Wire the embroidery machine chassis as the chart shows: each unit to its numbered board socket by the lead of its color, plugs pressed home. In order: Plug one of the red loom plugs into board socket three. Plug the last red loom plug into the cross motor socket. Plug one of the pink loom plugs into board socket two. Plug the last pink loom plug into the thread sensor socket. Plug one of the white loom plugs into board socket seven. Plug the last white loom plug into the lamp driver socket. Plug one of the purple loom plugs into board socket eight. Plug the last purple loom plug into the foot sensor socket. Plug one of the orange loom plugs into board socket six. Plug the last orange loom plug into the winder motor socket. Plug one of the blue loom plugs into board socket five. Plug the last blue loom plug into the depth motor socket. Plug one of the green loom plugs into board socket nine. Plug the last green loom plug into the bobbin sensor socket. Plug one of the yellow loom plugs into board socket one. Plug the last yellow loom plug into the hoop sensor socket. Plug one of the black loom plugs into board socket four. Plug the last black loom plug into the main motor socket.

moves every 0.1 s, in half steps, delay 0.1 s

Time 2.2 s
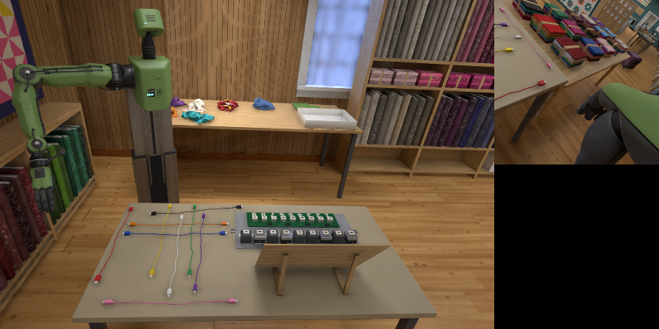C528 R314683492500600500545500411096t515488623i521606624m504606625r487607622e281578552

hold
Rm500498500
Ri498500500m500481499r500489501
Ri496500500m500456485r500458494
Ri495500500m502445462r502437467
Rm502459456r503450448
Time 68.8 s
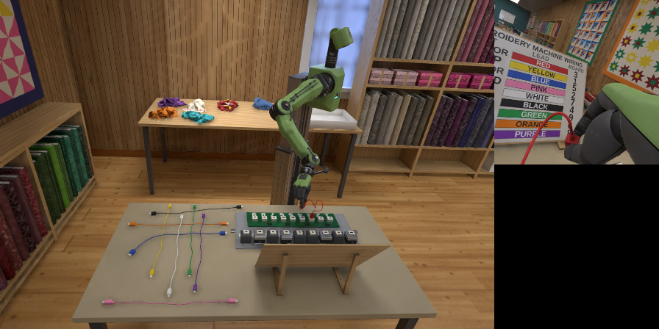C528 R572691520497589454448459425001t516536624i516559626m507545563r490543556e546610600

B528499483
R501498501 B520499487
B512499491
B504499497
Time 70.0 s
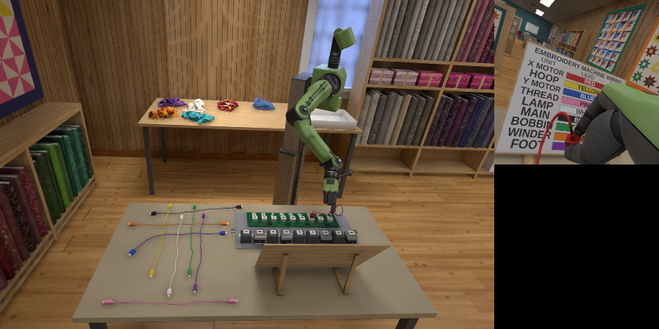C528 R608690514506589454463459417001t516536624i516559626m507545563r490543556e565611589

B481499557
R500500500 B484499548
B488499536
R499500499 B493499523
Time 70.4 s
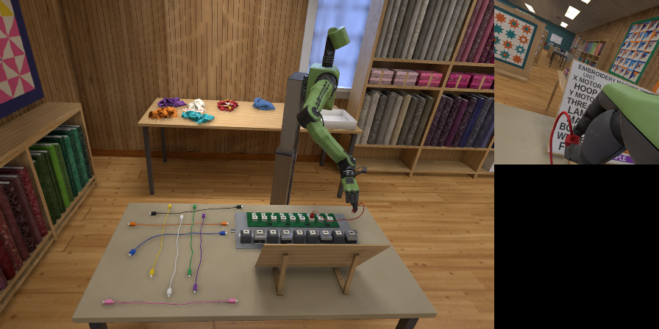C528 R633690519514589456478459411001t516536624i516559626m507545563r490543556e580612585

hold
R497500500
hold
R500500500
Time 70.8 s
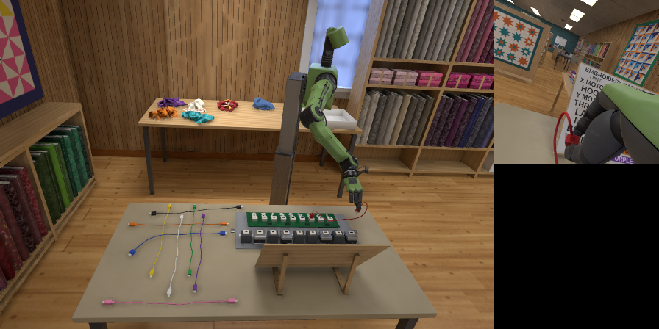C528 R634691519514589456479459411001t516536624i516559626m507545563r490543556e581611585

hold
hold
hold
hold
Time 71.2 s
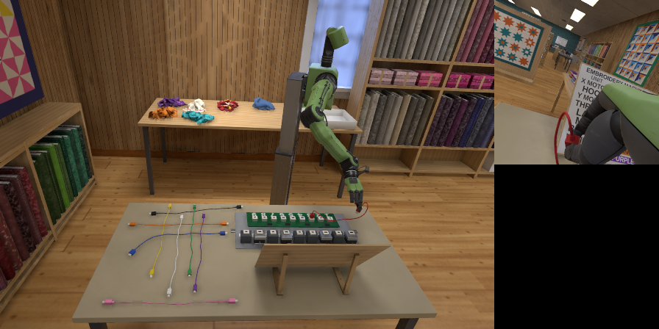C528 R635691519515589456479459411001t516536624i516559626m507545563r490543556e581611585

hold
hold
R492500497500490511500 B500500500
R485502492501480521500
R489516488509472522500
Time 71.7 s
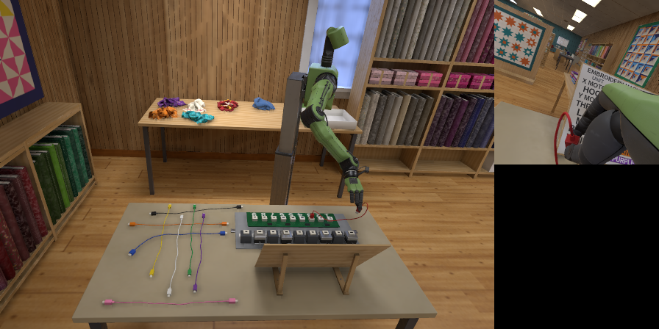C528 R634691519513589456483459411001t516536624i516559626m507545563r490543556e582609584

R495530483519468515500e540456481
R496530476527476499500
R498524474533486483500
R495516474535492473500
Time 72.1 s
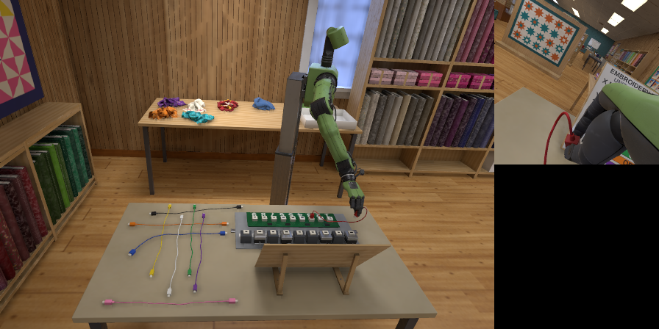C528 R633696516513595470506469405001t516536625i516559626m507545563r490543556e590599580

R492506477533492468500
R491500484534492466500
R487498495532494464500
R483502505528494460500t500513496i502486495
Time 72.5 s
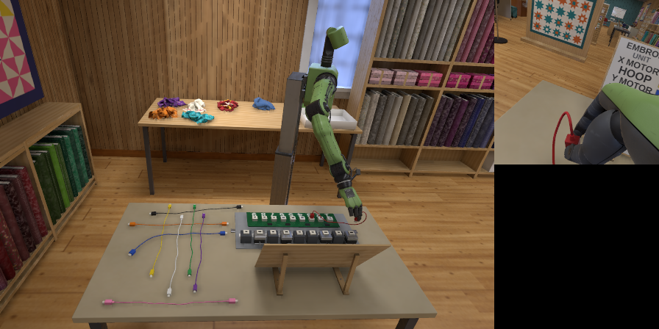C528 R632697512539592500508496400001t516536624i516559626m507545563r490543556e583606583

R480512514521496458500
R485538517505504473500
R497558514490512490500
R504544510490510498500
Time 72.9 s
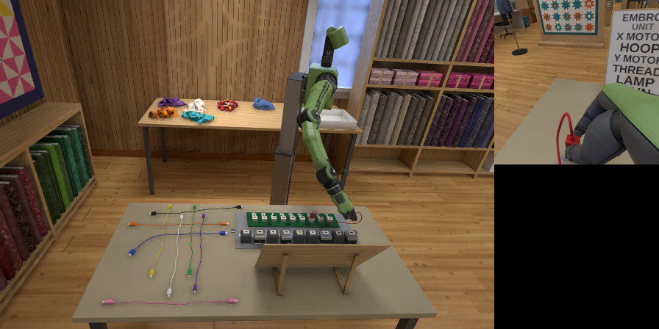C528 R629701514558581510509505401001t515536625i516559626m507545563r490543556e578617588

hold
hold
R500500500
hold
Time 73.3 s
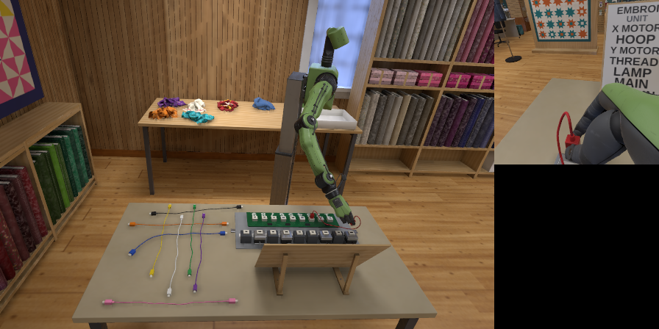C528 R630706515559581504505501400001t515536625i516559626m507545563r490543556e577624591

R501502501499502499500
R513518505496506498500
R521534511494510500500
R517542509494508500500
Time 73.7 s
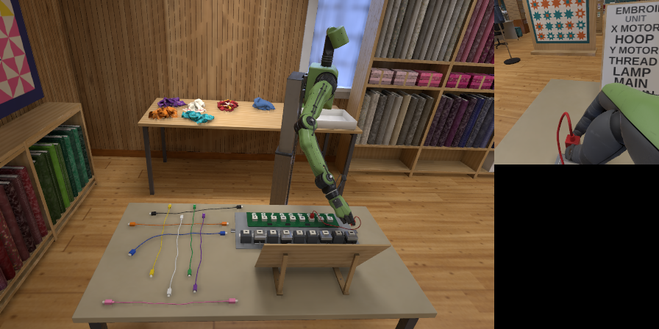C528 R631708515560580501503499400001t515536625i516559626m507545563r490543556e577626592

R508540506493504498500
R503526503
hold
R501500499
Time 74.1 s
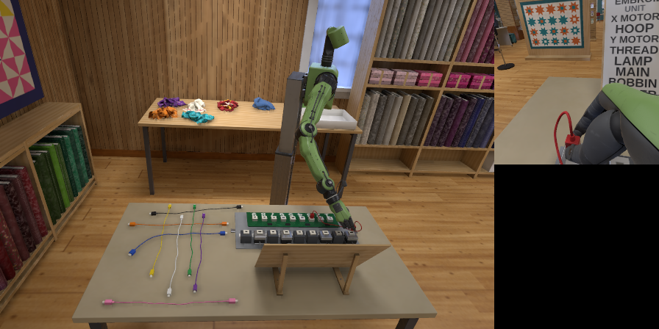C528 R633716517560580495499495400001t515536625i516559626m507545563r490543556e580636596

R500500500
Rt502515495i503484494
R499504499t502517494i503482493
R499506499t502518493
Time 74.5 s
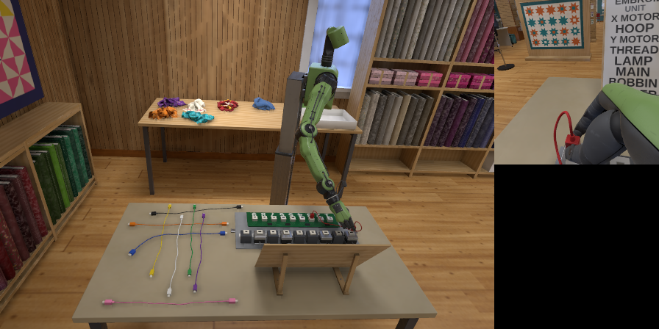C528 R633716517560580495499495400001t515536625i516558625m507545563r490543556e580636596

R500510500500502500500
R500510500t503518493
R499506501500500500500
R496504504501498501500
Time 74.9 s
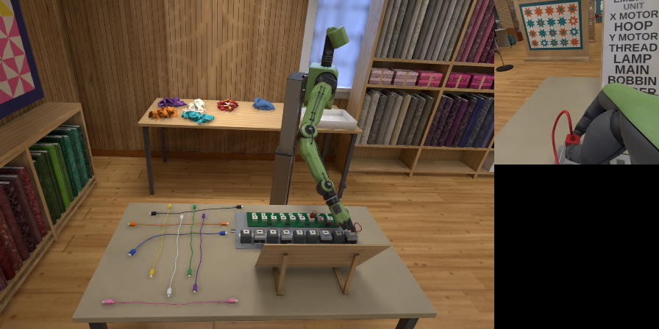C528 R633718517561579494498494400000t516536624i516558625m507545563r490543556e581638597

R494504508
R493504510504498502500
R491504508
R496502507
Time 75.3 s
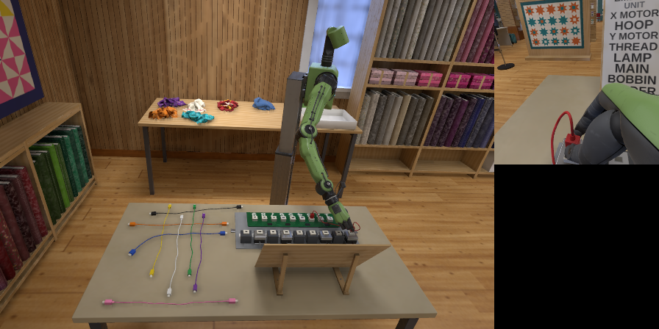C528 R632718518560580496499495400000t516536624i516559625m507545563r490543556e580637597

R496502507
R496504504
R499504501
R501506499499500501500
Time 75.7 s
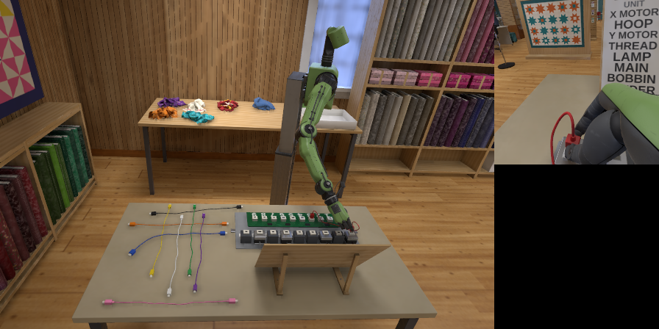C528 R632718518560580496499496400000t516536624i516559625m507545563r490543556e580637597

R503508497497500500500
R503510497497498500500
R501510499t500517494i503481492
R500512500
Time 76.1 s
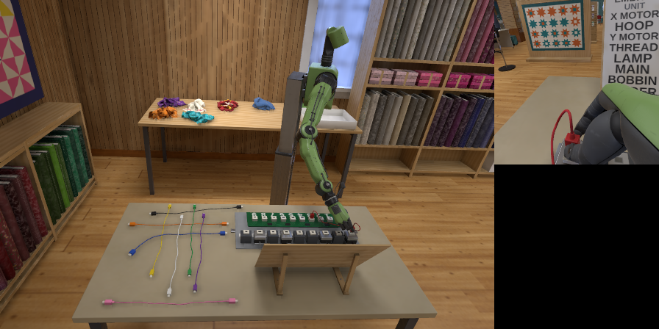C528 R632718517561579494500493400000t517537624i516559625m507545563r490543556e582639598

R500512500500500500500
hold
hold
R500510500496490501500
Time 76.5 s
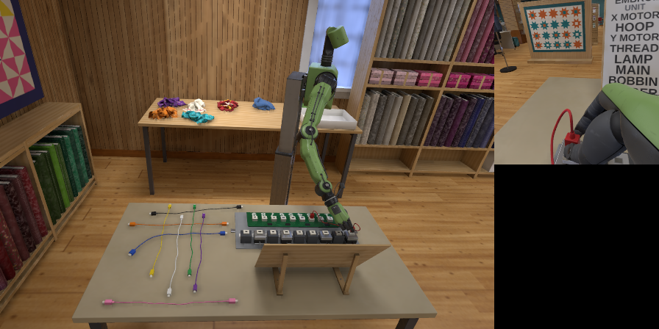C528 R632718517561579494500492400000t517536624i516558625m507545563r490543556e583640598

R500508500493484501500
R501508501494488500500
R503510500500498500500
R503510500508520503500t498517494
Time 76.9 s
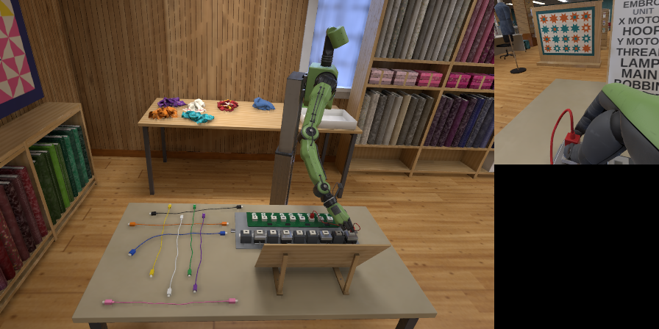C528 R632718517561579496508488401000t517536624i516558625m507545563r490543556e584641598

R503510503517536503500
R501510504511528503500
R501512501504508502500
R499512499497490500500
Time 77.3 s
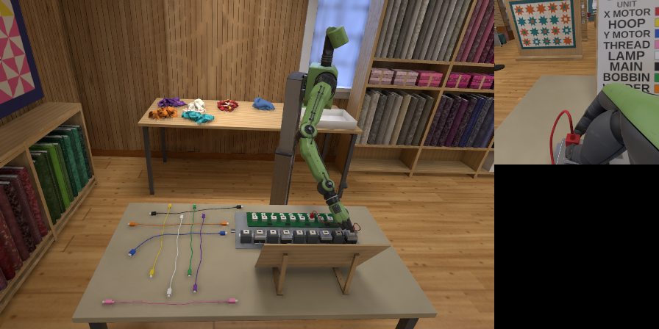C528 R633719517559580491491496400000t515537624i516559625m507545563r490543556e581638598

R499512499493480498500
R499512499496486498500
hold
hold
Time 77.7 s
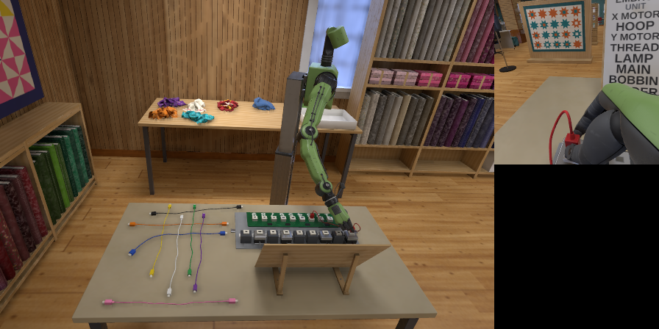C528 R633719517561579494500492400000t516536624i516558625m507545563r490543556e583640598

R500512500499498501500t500520492i504478490
R497514500t501529486i506469484
R497518500499498501500t501531485i506468483
R500520500499498501500t501531485
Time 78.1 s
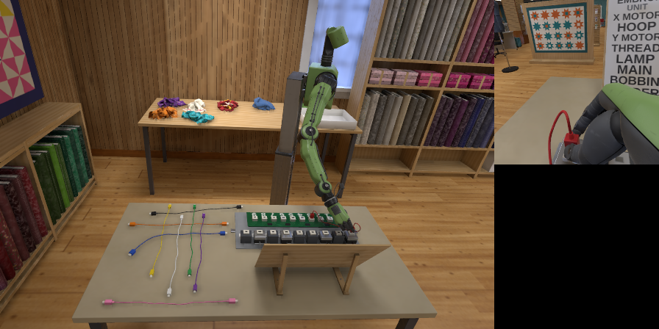C528 R632719517561579494502491400000t517536624i518558625m506545563r490543556e583641598

R500522500497498503500
R499520499497498500500
R497522500497498500500t503532485i506469484
R500526500497498503500
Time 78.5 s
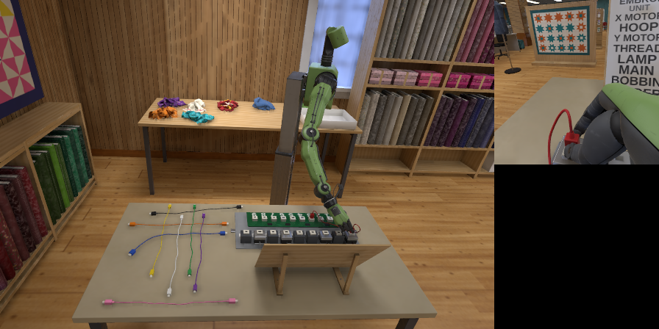C528 R632720517561579493504489401000t517537624i517558625m506544563r490543556e586643599

hold
hold
R499514499507504502500t501524490i505476489
R499504499511508500500t500509497i501491497
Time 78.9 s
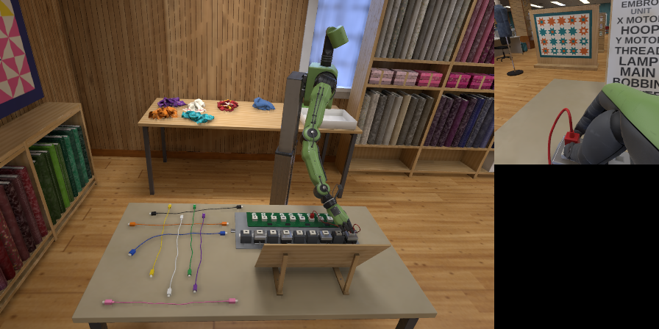C528 R632721517561579492505486401000t518537624i516558625m507544563r490543556e587644599

R499504499t500499500i500501500
R500504500t501498500i500502500
Rt501498500i500504500
Rt500497500i499504500
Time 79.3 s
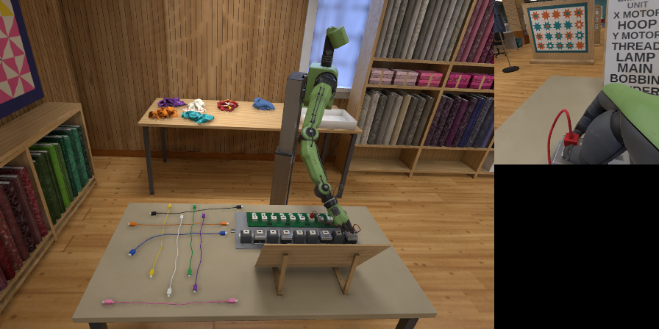C528 R632721517561579494502491400003t518534624i516560625m507544563r490543556e584641599

Rt498495500i499505500m500501504r500498504
Ri499503500m500499504r500497506
Ri500501500m500499508r500497507
R496498501501498501500t499499500m500500505r500499506
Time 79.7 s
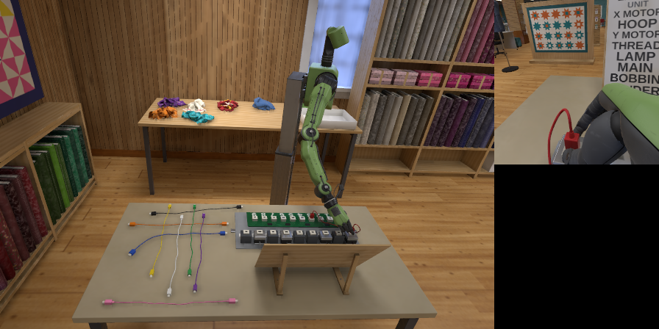C528 R632721517561579494502491400010t516530624i515565625m507545566r490541560e584642599

R470486501503492503500m500500504
R445470497503484506500m500500502
R438444490501474510500m500500502
R450424479495466513500t500497500i500503500m500500502
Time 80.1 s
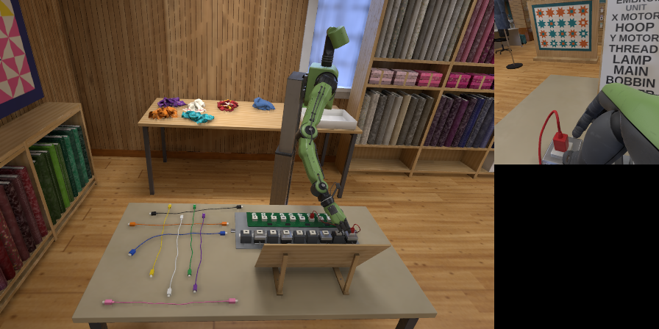C528 R626718517559581498508492401011t516529624i515565625m507544571r490540565e580637597

R492422453480472516500m499500502r500500501
R532430429463482522500
R552430415453490525500t500499500m500500501
R552430412450496528500
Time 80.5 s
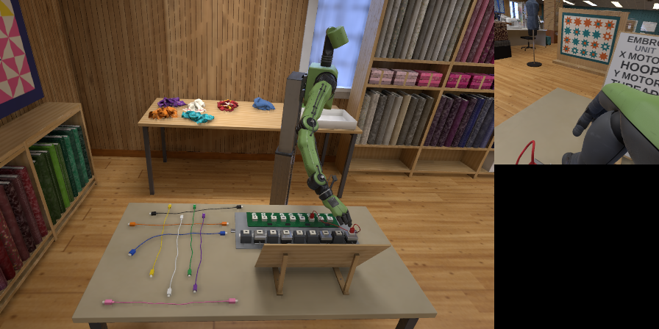C528 R622702507548587496528480406015t515526624i515568625m506544574r490540566e580626591

R545424414450502528500
R537418416452508528500
R528412422457514533500
R522404424459516536500
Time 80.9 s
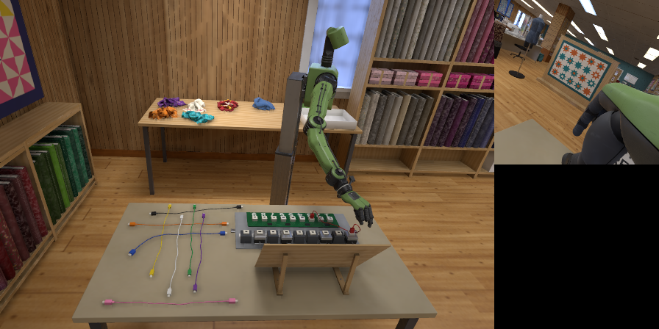C528 R632685487529588463535454418015t515526624i515568625m507544574r490540566e588624586

R512398431463520540500
R500394439470524542500
R489392447477528543500
R479388457486530543500
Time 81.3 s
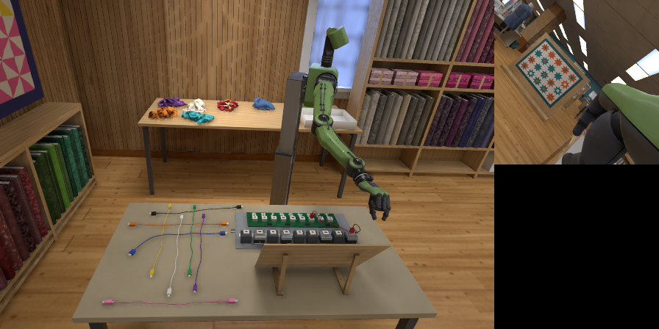C528 R633663471496579438539444427015t515526624i515568625m507544574r490540566e595620583

R468392472497530544500
R458394487507530543500
R453402506516526540500
R448410521524522538500
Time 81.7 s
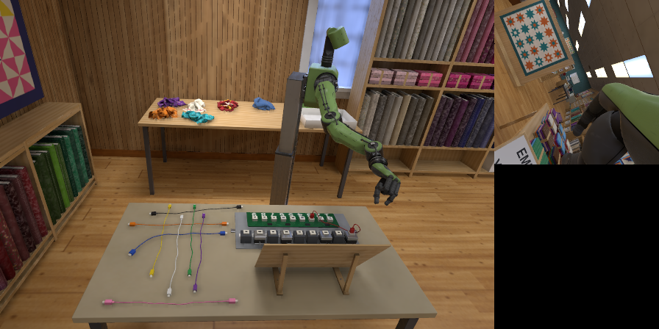C528 R625640465459569441539455419015t515526624i515568625m507544574r490540566e606614580

R450422531532518533500
R452432540536512529500
R462448541535506522500
R471462536531504515500
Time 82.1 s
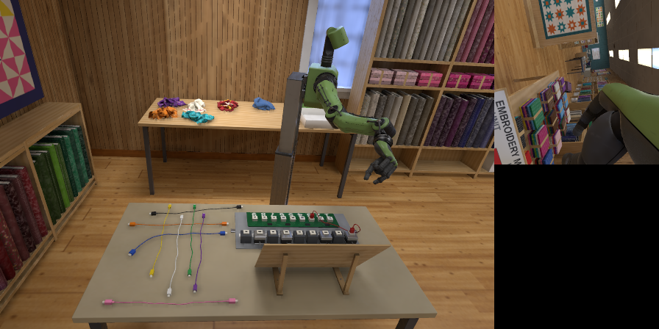C528 R614623471435567463535484408015t515526624i515568625m507544574r490540566e610606578

R482480522518502508500
R494494508
R500500503501500501500
hold
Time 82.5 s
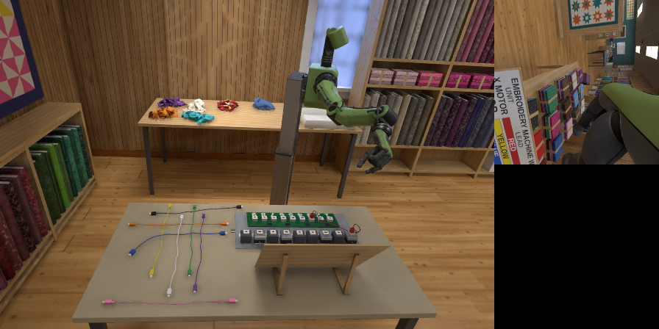C528 R609618477430566474534500406015t515526624i515568625m507544574r490540566e610602578

hold
hold
B497500501
R500500500 B492500504
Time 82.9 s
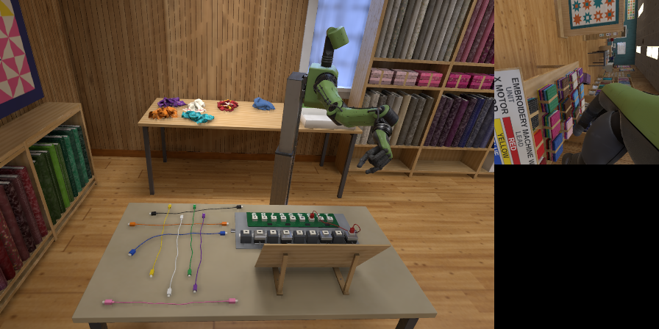C528 R609618477430566474535500406015t515526624i515568625m507544574r490540566e610602578

B486500508
B481500511
B475500513
B469500516
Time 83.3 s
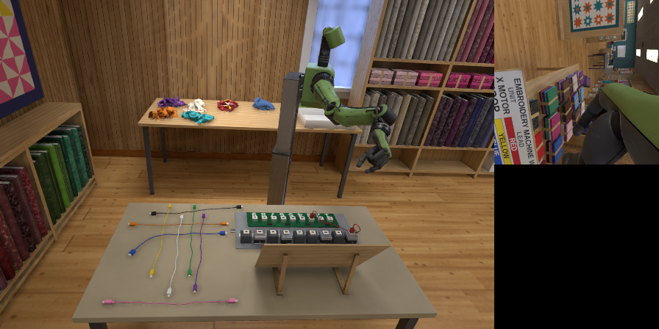C528 R609618478430566472537500407015t515526624i515568625m507544574r490540566e608602579

B464499519
B460499522
R501500501 B455499523
B450499525
